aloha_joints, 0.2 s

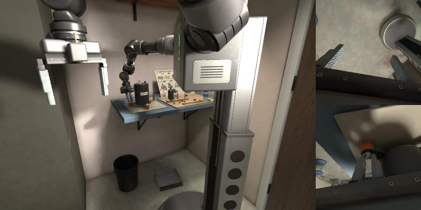R joints 95 29 143 62 67 44 61, 454 -521 55, -25 39 -89, -84 -55 0, 14. L joints 135 44 -126 133 -67 22 -53, 401 300 283, 0 -1 -100, -73 -69 0, 110. Torso joints 796. Base. Camera 206 650 356, 2 -96 -28, -100 -1 -3
[2.362, 0.765, -2.191, 2.323, -1.172, 0.378, -0.927, 1.00, 1.661, 0.510, 2.487, 1.077, 1.168, 0.766, 1.067, 0.13, 0.796, 0.000, 0.000, 0.000]

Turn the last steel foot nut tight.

[2.360, 0.761, -2.191, 2.321, -1.171, 0.377, -0.925, 1.00, 1.667, 0.534, 2.480, 1.109, 1.185, 0.691, 1.203, 0.00, 0.796, 0.000, 0.000, 0.000]
